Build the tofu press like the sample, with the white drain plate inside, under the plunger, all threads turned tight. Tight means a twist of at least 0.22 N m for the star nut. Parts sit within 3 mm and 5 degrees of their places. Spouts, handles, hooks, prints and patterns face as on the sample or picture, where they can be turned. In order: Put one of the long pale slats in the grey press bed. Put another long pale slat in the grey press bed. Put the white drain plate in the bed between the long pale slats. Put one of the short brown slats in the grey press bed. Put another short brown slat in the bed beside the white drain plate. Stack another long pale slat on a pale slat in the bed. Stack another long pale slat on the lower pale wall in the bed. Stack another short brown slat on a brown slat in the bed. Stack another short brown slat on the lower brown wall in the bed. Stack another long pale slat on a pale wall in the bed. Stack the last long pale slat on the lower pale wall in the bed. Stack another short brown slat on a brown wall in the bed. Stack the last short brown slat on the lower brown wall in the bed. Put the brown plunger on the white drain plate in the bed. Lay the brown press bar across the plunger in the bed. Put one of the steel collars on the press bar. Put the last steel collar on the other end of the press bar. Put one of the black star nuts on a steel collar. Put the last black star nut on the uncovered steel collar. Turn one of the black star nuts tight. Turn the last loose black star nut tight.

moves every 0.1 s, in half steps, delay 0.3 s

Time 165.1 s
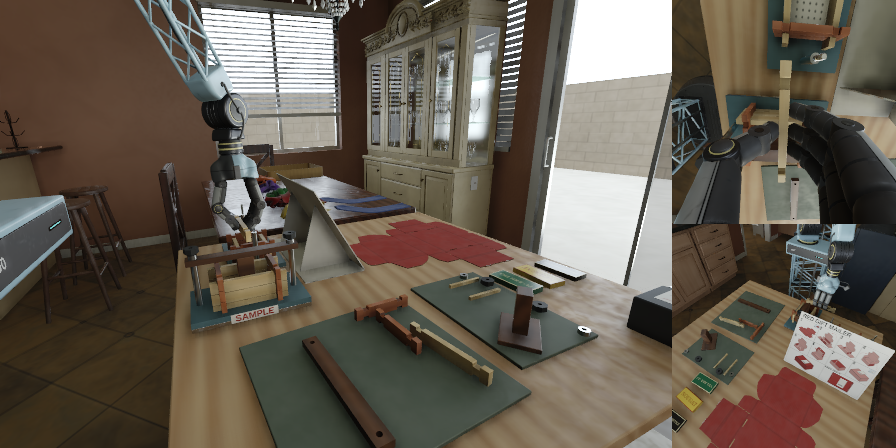C517 R433562470502600500591498541008t500483676i530513679m500514678r470514678e397400408

R453500606502502500500
R454504608502502500500
R455520604
R457536598502502499500
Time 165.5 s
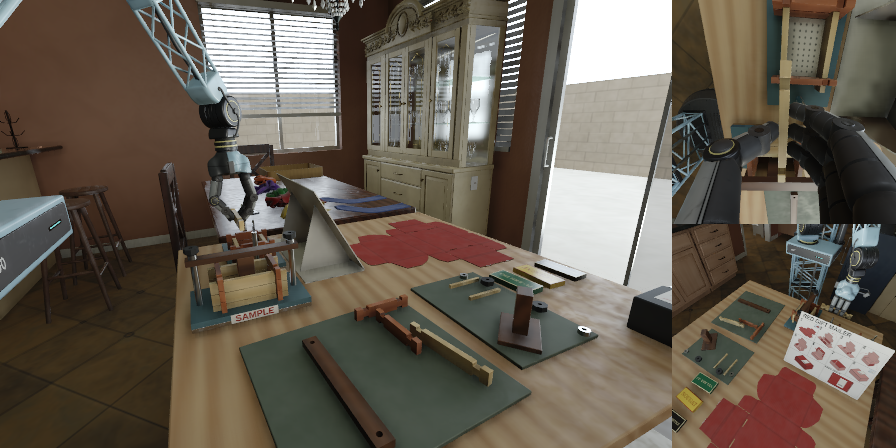C517 R425562489503600499592498540008t500483676i530513679m500514678r470514678e393404417

R466556576
R480572547
R491574518
R499558504
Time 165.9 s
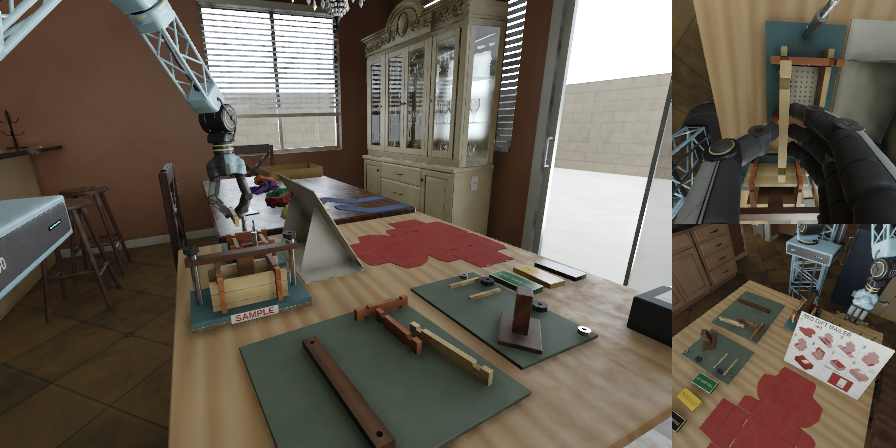C517 R416567510503600499592497538008t500483676i530513679m500514678r470514678e389414430

R500536498
hold
R500504498
hold
